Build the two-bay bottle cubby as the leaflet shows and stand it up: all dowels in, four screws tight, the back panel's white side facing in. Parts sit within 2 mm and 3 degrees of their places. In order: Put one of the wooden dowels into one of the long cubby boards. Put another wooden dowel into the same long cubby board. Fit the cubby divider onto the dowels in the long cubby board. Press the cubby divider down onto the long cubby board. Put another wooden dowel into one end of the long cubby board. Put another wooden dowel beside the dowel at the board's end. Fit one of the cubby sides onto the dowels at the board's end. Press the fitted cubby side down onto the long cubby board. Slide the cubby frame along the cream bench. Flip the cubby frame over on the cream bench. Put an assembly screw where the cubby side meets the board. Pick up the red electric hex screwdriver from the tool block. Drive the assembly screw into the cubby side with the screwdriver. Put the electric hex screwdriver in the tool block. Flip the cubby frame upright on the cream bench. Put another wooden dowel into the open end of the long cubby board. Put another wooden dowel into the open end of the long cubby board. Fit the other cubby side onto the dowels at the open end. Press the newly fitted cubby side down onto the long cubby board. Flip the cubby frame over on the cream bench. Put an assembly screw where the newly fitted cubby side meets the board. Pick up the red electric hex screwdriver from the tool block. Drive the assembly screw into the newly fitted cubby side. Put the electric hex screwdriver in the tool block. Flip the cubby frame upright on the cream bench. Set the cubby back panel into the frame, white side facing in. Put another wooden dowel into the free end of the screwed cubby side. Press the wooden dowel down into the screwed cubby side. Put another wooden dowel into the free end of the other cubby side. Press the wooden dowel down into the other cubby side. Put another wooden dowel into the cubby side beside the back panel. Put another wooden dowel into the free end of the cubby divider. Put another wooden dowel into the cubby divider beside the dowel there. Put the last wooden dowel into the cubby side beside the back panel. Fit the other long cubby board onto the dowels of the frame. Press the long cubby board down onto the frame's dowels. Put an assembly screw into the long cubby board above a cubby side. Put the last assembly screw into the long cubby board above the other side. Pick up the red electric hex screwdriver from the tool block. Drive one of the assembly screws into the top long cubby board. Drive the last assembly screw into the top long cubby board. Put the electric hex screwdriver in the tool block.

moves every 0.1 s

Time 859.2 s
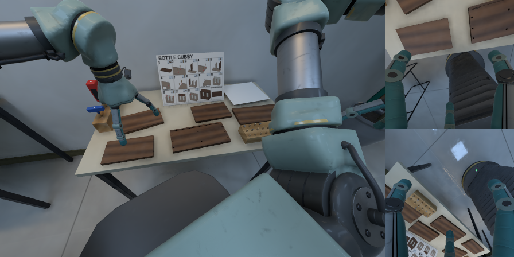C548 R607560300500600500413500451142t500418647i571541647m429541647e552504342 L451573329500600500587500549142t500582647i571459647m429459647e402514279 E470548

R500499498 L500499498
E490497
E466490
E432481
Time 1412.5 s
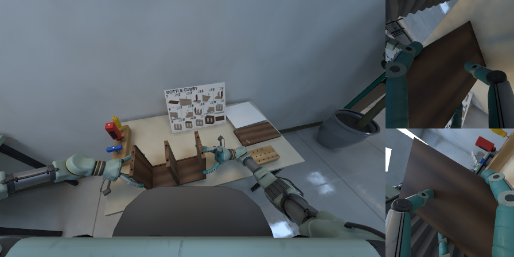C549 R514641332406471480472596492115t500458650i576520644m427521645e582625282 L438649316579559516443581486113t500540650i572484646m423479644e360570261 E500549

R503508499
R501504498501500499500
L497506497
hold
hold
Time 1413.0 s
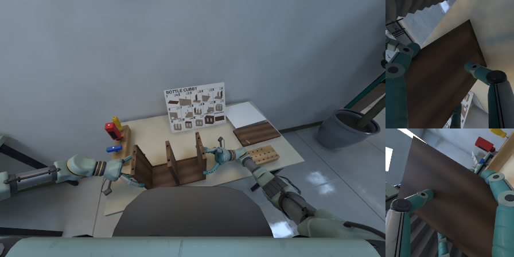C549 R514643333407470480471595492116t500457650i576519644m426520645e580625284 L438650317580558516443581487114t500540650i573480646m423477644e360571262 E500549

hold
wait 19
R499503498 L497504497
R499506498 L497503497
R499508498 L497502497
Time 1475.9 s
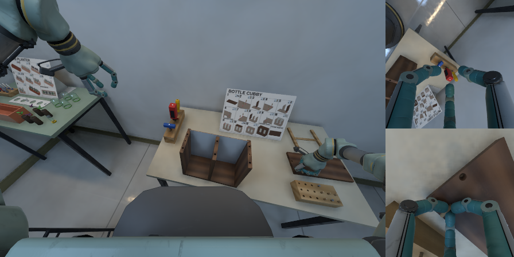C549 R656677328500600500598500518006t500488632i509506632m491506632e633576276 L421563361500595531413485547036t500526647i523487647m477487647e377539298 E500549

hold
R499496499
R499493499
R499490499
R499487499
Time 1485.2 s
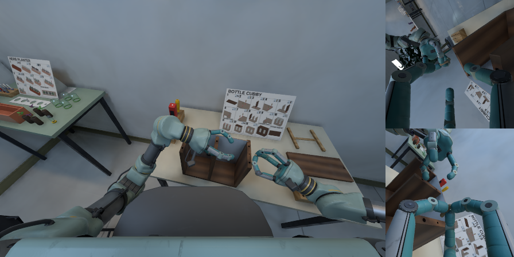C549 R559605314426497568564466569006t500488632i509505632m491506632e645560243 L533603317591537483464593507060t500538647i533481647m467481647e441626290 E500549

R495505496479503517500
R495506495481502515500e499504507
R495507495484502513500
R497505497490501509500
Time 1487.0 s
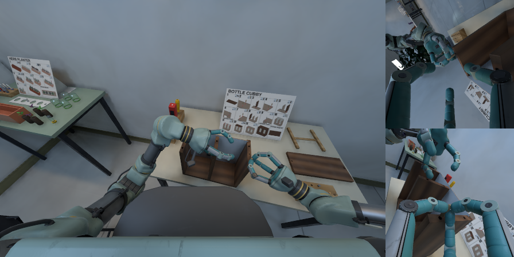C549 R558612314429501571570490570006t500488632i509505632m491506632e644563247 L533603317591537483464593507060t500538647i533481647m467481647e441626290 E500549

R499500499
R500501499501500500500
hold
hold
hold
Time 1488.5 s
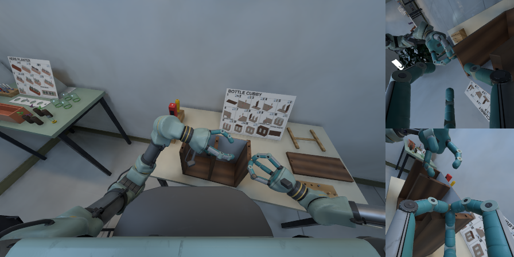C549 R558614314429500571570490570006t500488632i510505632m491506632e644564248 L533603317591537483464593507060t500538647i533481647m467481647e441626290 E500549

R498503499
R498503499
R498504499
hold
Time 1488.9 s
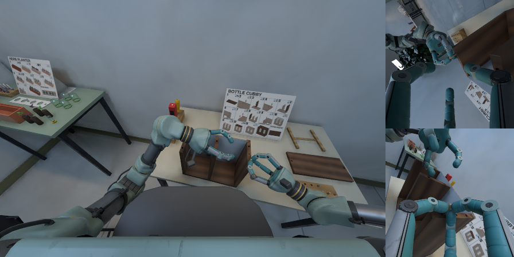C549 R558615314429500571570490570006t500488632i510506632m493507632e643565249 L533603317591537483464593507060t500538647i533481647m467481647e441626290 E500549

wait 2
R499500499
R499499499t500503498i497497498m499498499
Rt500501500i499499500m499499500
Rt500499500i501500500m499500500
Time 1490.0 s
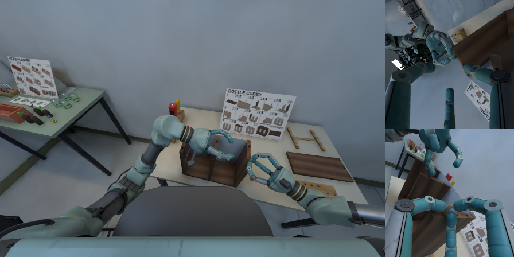C549 R558615314429501571570490570016t500482632i515509632m490509630e643565248 L533603317591537483464593507060t500538647i533481647m467481647e441626290 E500549

Rm487503502
Rm488502503
Rm489501503
Rm489500504
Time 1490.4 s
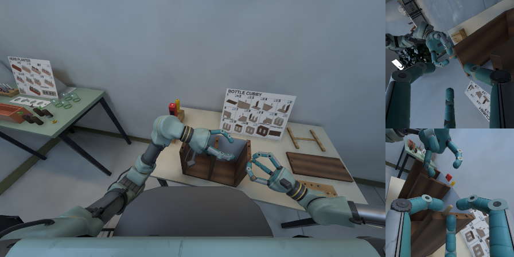C549 R558614314429500571570490570025t500479632i518511632m484512630e644565249 L533603317591537483464593507060t500538647i533481647m467481647e441626290 E500549

Rm488500505
hold
Rm487500506
hold
Rm486500506
Rm486499507
hold
R500501499500500500500m485499507 L497498500500500501500
R503500496 L488494504499498504500
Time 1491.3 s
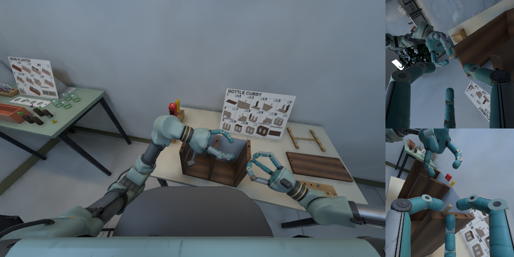C549 R558614314429500571570489570025t500479632i518511632m484511631e643565248 L533603317591537483464593507060t500538647i533481647m467481647e440626290 E500549

R506498492 L477489509497496508500
R509496488m485500506 L468486513496493511500
R511492487 L464486515496492512500
R511481487 L462487516496492512500
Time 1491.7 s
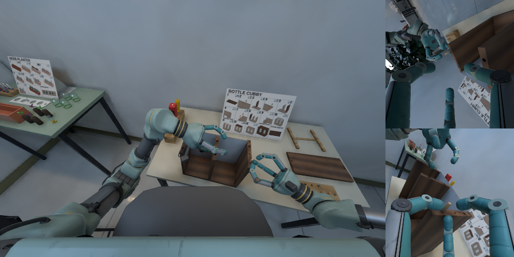C549 R561613311429500571570489570032t500479632i518511632m472510637e644562245 L525600321588546486454589502060t500538647i533481647m467481647e435621295 E500549

R508469490m503500498 L461489516496492512500e474477519
R505464493m510500495 L459491517496492513500e473476517
R502466495m511500495 L458492518496491513500e472476516
R501476497m508500497 L458493519496491512500
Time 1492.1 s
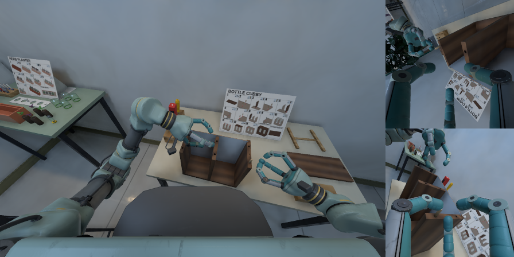C549 R563604309429500571570490570029t500479632i518511632m478510634e645555237 L513598327582557492443582493060t500538647i533481647m467481647e426615301 E500549

L459494519497491512500
L460494519497491511500
L459495519497491511500
L457495519497490512500
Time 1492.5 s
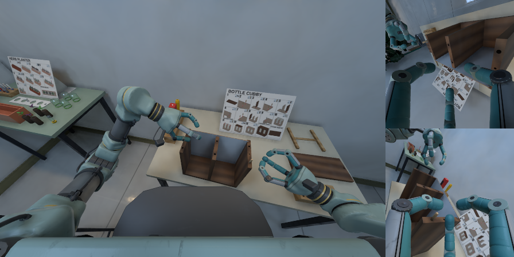C549 R563601308429500571570490570026t500479632i518511632m482510633e645552235 L500596333575566497434574484060t500538647i533481647m467481647e417607305 E500549

L455495520497490512500
R499499498 L454495520497489512500
L454495520497489512500
L456495520498489511500
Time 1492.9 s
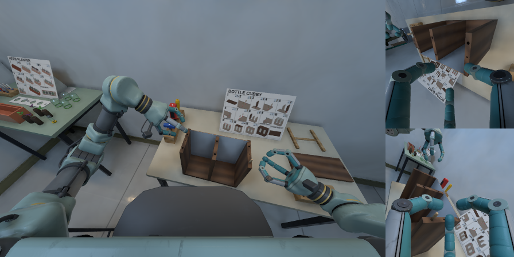C549 R563601308429500571570490570026t500479632i518511632m482510633e645552235 L486596340566575503428564474060t500538647i533481647m467481647e407598306 E500549

L457496519498490511500
L458496518499490510500
L457496518499489511500
L455495519499489511500
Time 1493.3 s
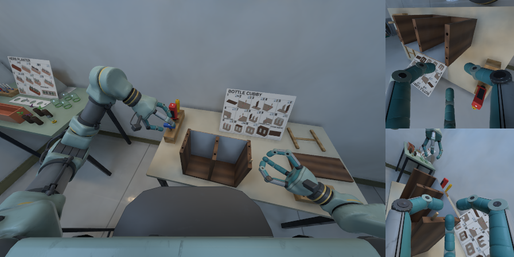C549 R563601308429500571570490570026t500479632i518511632m482510633e646552235 L473595347556583509424555465060t500538647i533481647m467481647e399590306 E500549

L453495520499488511500
L453495520499488511500
L454495519500488511500
L456496517500488510500
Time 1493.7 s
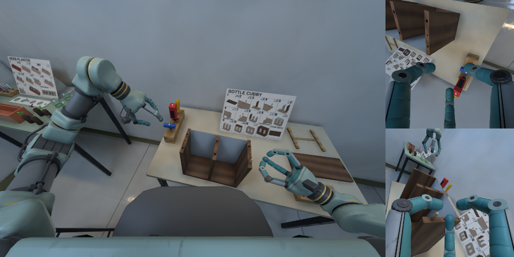C549 R564601308429500571570490570026t500479632i518511632m482510633e646552235 L459594354544589514423545455060t500538647i533481647m467481647e392582305 E500549

L457495517500489510500
L458496516500489510500
L458495517501488510500e484475495
L457496517501487510500e486478495
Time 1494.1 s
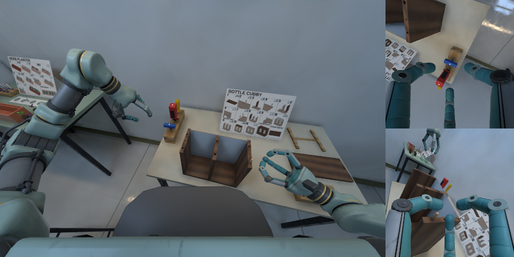C549 R564601308429500571570490570026t500479632i518511632m482510633e646552235 L445593360532593519425537445060t500538647i533481647m467481647e386575304 E500549

L456496517502487510500e486477494
L457496516502487510500e487477494
L457496516502487510500
L459497515502487510500
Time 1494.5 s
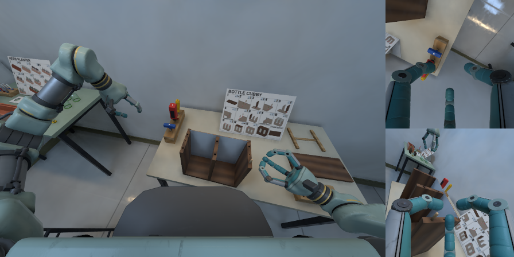C549 R564601308429500571570490570026t500479632i518511632m482510633e646553235 L432593366519595524430530436060t500538647i533481647m467481647e382568302 E500549

L461499514503487510500e491482495
L464500512504487510500e492485495
L467501510504487510500
L477501506
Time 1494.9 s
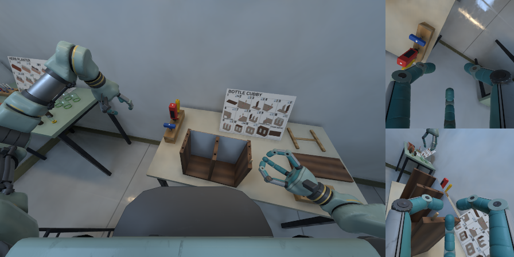C549 R564601308429500571570490570026t500479632i518511632m482510633e646553235 L420593370505596529437525427060t500538647i533481647m467481647e379563300 E500549

hold
L494499501501498502500
hold
L499499499
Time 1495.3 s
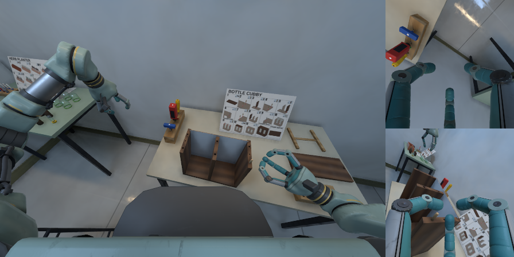C549 R564601308429500571570490570026t500479632i518511632m482510633e646553235 L416593372500595530439524425060t500538647i533481647m467481647e379562300 E500549

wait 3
L500499499
R500499499 L501499499
hold
hold
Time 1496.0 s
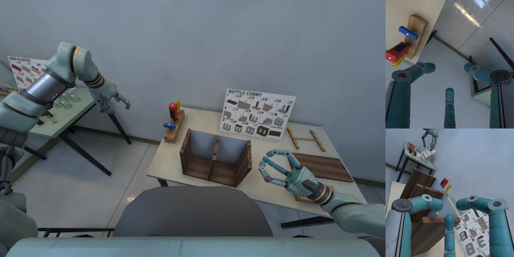C549 R564601308429500571570490570026t500479632i518511632m482510633e646553235 L416593372500595531439524424060t500538647i533481647m467481647e379562300 E500549

hold
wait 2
Le505511503
Le508517505
Le511521507
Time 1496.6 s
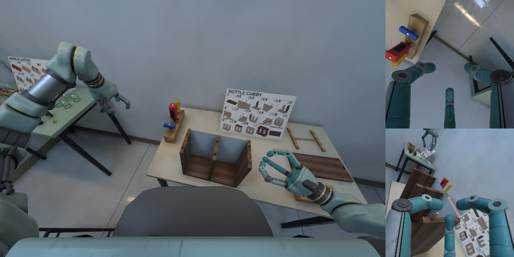C549 R564601308429500571570490570026t500479632i518511632m482510633e646553235 L416593372500595531439524425060t500538647i533481647m467481647e379564300 E500549

Le510519506
hold
hold
hold
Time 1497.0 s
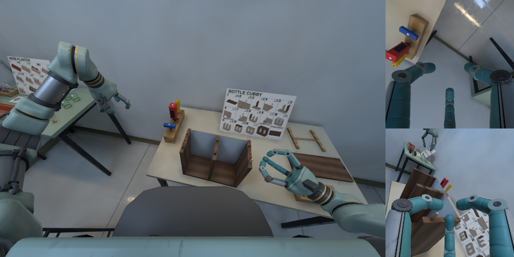C549 R564601308429500571570490570026t500479632i518511632m482510633e646552235 L416593371500595531439524425060t500538647i533481647m467481647e382569301 E500549

hold
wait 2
R498496500502499499500
R496492501506498499500
R493485503512497498500
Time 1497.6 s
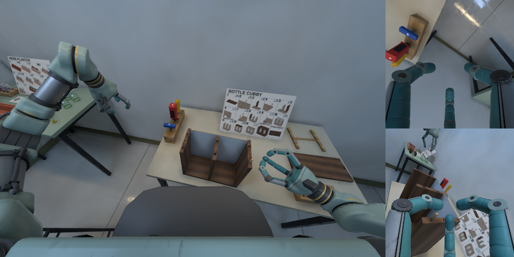C549 R563600308429500570570488571026t500479632i518511632m482510633e646552235 L416593372500595531439524424060t500538647i533481647m467481647e382569301 E500549

R490477504518495497500
R486470505524493497500
R483463504529492496500
R479456502535490496500
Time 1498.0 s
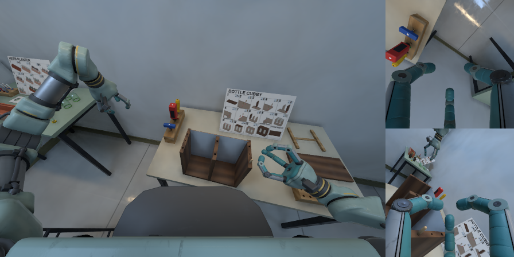C549 R560592310424487564565470570026t500479632i518511632m482510633e646554238 L416593372500595531439524424060t500538647i533481647m467481647e382569301 E500549

R477451498540489495500
R475447493546488495500
R475445487551487496500
R475445480555486497500e497508530
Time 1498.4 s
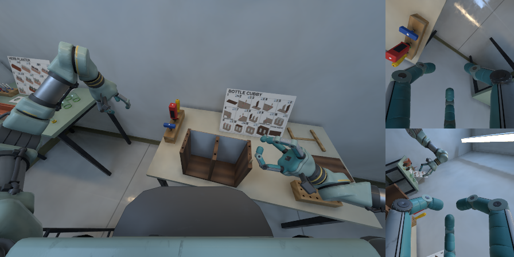C549 R552575308416466543554436555026t500479632i518511632m482510633e645557243 L416593371500595531439524424060t500538647i533481647m467481647e382569301 E500549

R475448473559485497500e496505533
R477452466562484498500e494503536
R479460460565483499500e494500537
R483468456566481500500e491498540
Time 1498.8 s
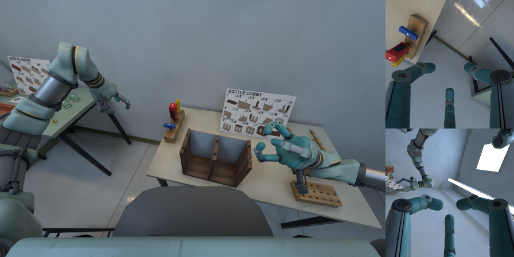C549 R544560298411455501545412512026t500479632i518511632m482510633e644558253 L416593371500595531439524424060t500538647i533481647m467481647e382569301 E500549

R487478454568480501500e491495539
R492488456568478501500e488490542
R497498461568476501500e488486541
R502507468567474500500e486483541
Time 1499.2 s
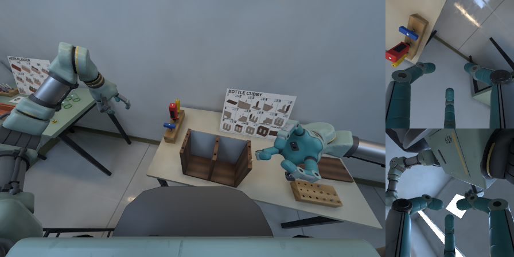C549 R541555283416472452549423459026t500479632i518511632m482510633e641556265 L416593371500595531439524424060t500538647i533481647m467481647e382569301 E500549

R506513477566473499500e485479540
R510518488564472498500e485475537
R513519499561472497500e483471535
R515518510558472496500e482466532
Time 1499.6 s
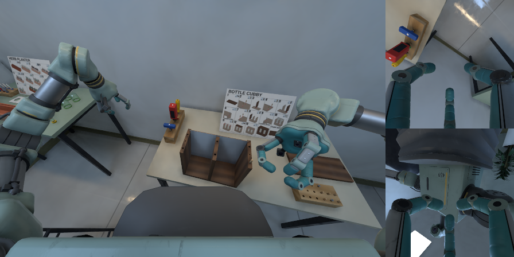C549 R544562276435519426565462434026t500479632i518511632m482510633e637549275 L416593371500595530439524424060t500538647i533481647m467481647e382569301 E500549

R517514520555472494500
R517508528552473492500
R517501534549475490500
R515495538545477489500
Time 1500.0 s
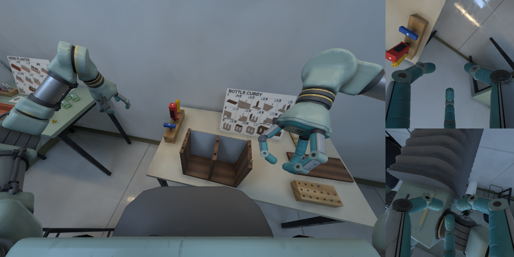C549 R551567284460564435582493443026t500479632i518511632m482510633e632537283 L416593371500595531439524424060t500538647i533481647m467481647e382569301 E500549

R514489539542479489500
R512483539538481488500
R510478537535484488500e483466510
R509475534531486489500e484470508
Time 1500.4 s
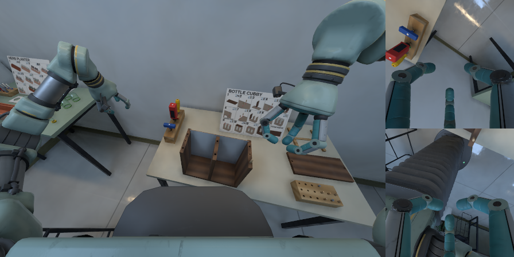C549 R556564298481591463592503461026t500479632i518511632m482510633e627526287 L416593371500595531439524424060t500538647i533481647m467481647e382569301 E500549

R507474530527488490500e486473506
R505474525524490491500e487476504
R504476520520493492500e488478502
R503478516516494493500e490481501
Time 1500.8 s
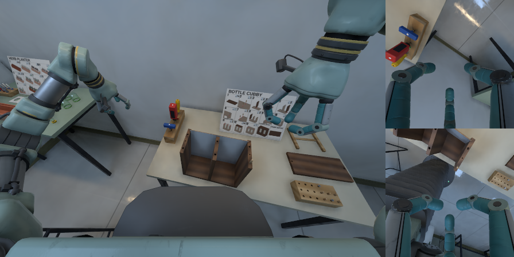C549 R558557308494599488596502473026t500479632i518511632m482510633e623518288 L416593371500595531439524424060t500538647i533481647m467481647e382569301 E500549

R502482512513496494500e492486501
R502486508509497496500
R501492504
hold
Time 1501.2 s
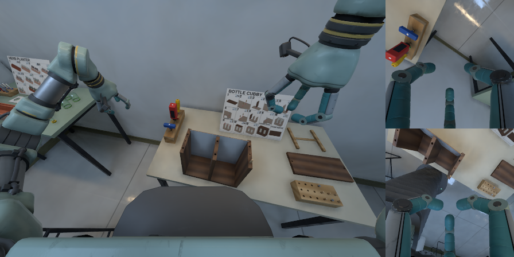C549 R559552312500600499597500477026t500479632i518511632m482510633e621514288 L416593371500595531439524424060t500538647i533481647m467481647e382569301 E500549

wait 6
R501499498
hold
hold
R500506498i498499499m502499499
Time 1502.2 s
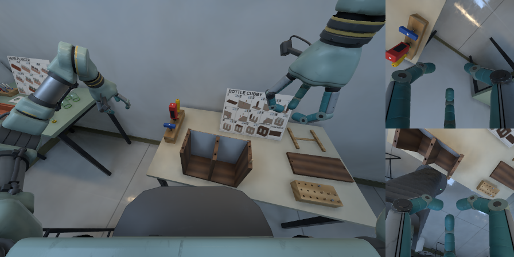C549 R559551312500600500597500477026t500479632i518511632m482510633e621514288 L416593371500595531439524424060t500538647i533481647m467481647e382569301 E500549

R500514499t500505497i491495495m509495494
R500523499t500501499i497498498m504498498
R500529499501500500500t500507496i490494494m510494494
R501533498t500500501i500500501m500500501
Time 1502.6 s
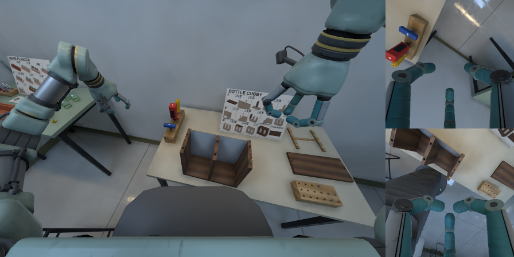C549 R559557312500600500597500477015t500482630i513507629m488507629e623518289 L416593371500595531439524424060t500538647i533481647m467481647e382569301 E500549

R501534498t500499502i504502503m496503503
R501536499
R500537499t500498502m495503503
R500538499
